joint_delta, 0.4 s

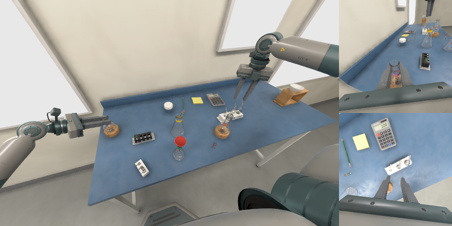R joints 127 75 -120 100 -79 94 -122, 515 -540 188, -1 1 -100, -58 -82 -1, 38. L joints 32 52 -29 111 95 -52 145, 626 188 104, 39 -81 -43, -90 -44 0, 26. Torso joints 681. Base. Head -16 44. Camera 133 -23 560, 69 -20 -70, -28 -96 0

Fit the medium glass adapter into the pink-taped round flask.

R444495488452473442481500 L499500500500501500500492 B500500500
